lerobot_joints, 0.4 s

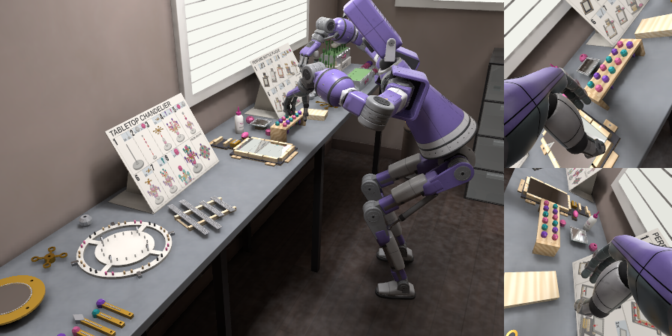R joints 148 74 -83 116 107 -74 1, 471 -231 203, 0 0 -100, 71 70 0, 35, tips 15 22 125, 23 71 125, 6 72 126, -10 40 66. L joints 140 78 -83 120 103 -68 0, 469 233 152, 0 0 -100, -71 71 0, 62, tips 15 -8 125, 21 -85 126, 4 -85 125, -12 -85 122. Torso joints 254. Base. Camera 275 2040 827, 19 -87 -45, -98 -20 -3
{"right_j1.pos": 147.8, "right_j2.pos": 73.9, "right_j3.pos": -83.4, "right_j4.pos": 115.6, "right_j5.pos": 107.4, "right_j6.pos": -74.4, "right_j7.pos": 0.7, "right_grip.pos": 36, "right_thumb_x.pos": 14.6, "right_thumb_y.pos": 21.8, "right_thumb_z.pos": 124.6, "right_index_x.pos": 23.4, "right_index_y.pos": 71.0, "right_index_z.pos": 125.4, "right_middle_x.pos": 5.9, "right_middle_y.pos": 71.7, "right_middle_z.pos": 125.6, "right_ring_x.pos": -10.0, "right_ring_y.pos": 40.1, "right_ring_z.pos": 66.3, "left_j1.pos": 139.8, "left_j2.pos": 77.5, "left_j3.pos": -83.5, "left_j4.pos": 120.2, "left_j5.pos": 102.9, "left_j6.pos": -68.0, "left_j7.pos": -0.5, "left_grip.pos": 65, "left_thumb_x.pos": 14.7, "left_thumb_y.pos": -8.4, "left_thumb_z.pos": 124.7, "left_index_x.pos": 20.9, "left_index_y.pos": -85.3, "left_index_z.pos": 125.5, "left_middle_x.pos": 4.4, "left_middle_y.pos": -85.4, "left_middle_z.pos": 125.5, "left_ring_x.pos": -12.4, "left_ring_y.pos": -85.5, "left_ring_z.pos": 121.5, "t1.pos": 253.9, "forward.pos": 0.0, "left.pos": 0.0, "turn_left.pos": 0.0}

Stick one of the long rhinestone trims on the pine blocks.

{"right_j1.pos": 147.8, "right_j2.pos": 73.9, "right_j3.pos": -83.4, "right_j4.pos": 115.7, "right_j5.pos": 107.3, "right_j6.pos": -74.4, "right_j7.pos": 0.8, "right_grip.pos": 36, "right_thumb_x.pos": 14.7, "right_thumb_y.pos": 21.2, "right_thumb_z.pos": 124.6, "right_index_x.pos": 23.4, "right_index_y.pos": 70.3, "right_index_z.pos": 125.3, "right_middle_x.pos": 5.9, "right_middle_y.pos": 71.7, "right_middle_z.pos": 125.6, "right_ring_x.pos": -10.0, "right_ring_y.pos": 40.1, "right_ring_z.pos": 66.4, "left_j1.pos": 139.8, "left_j2.pos": 77.6, "left_j3.pos": -83.5, "left_j4.pos": 120.2, "left_j5.pos": 102.9, "left_j6.pos": -68.0, "left_j7.pos": -0.5, "left_grip.pos": 65, "left_thumb_x.pos": 14.6, "left_thumb_y.pos": -8.6, "left_thumb_z.pos": 124.7, "left_index_x.pos": 20.9, "left_index_y.pos": -85.4, "left_index_z.pos": 125.5, "left_middle_x.pos": 4.4, "left_middle_y.pos": -85.5, "left_middle_z.pos": 125.5, "left_ring_x.pos": -12.3, "left_ring_y.pos": -85.3, "left_ring_z.pos": 121.5, "t1.pos": 253.9, "forward.pos": 10.1, "left.pos": 53.6, "turn_left.pos": -0.5}
